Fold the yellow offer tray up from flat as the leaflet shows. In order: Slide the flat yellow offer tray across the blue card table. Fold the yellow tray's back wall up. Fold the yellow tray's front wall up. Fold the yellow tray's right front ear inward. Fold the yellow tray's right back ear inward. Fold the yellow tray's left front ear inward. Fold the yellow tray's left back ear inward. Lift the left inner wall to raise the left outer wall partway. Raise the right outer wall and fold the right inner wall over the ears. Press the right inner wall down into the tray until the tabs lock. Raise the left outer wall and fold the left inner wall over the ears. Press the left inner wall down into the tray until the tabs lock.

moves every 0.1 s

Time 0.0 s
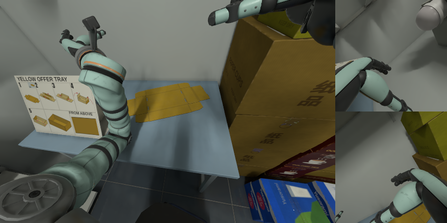C547 R518506302418516554555500583080t513490603i518589604m503590605e609522246 L437515346497483599600507504081t513510603i518411604m503411605e441595308 E523535

R500499499 L500498499
B496501504
B485505513
R497497496 B470510525
L493497493 B458513535
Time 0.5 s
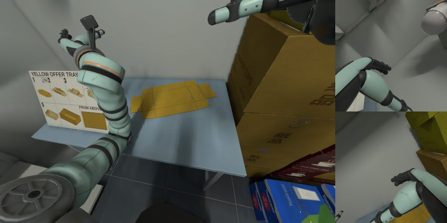C547 R518506301417516554555501584080t513490603i518589604m503590605e607521244 L436515346497484599600507504081t513510603i518411604m503411605e438595305 E523535

B450515542
B447515545
B449515543
B456513537
B467510528
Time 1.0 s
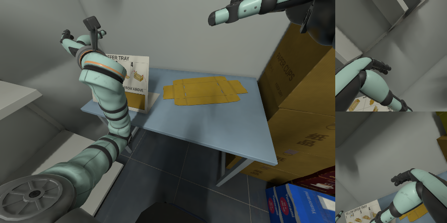C547 R519506302418516554555500583080t513490603i518589604m503590605e612523247 L437515347497483599600506504081t513510603i518411604m503411605e444596311 E523535

B482506515
hold
hold
hold
hold
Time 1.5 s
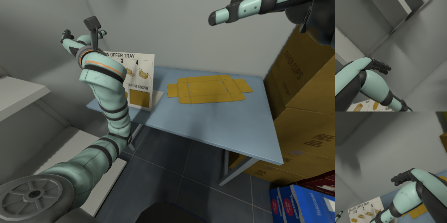C547 R519506302418516554555501583080t513490603i518589604m503590605e609523245 L437515347497484599600507504081t513510603i518411604m503411605e440595307 E523535

hold
hold
hold
hold
hold
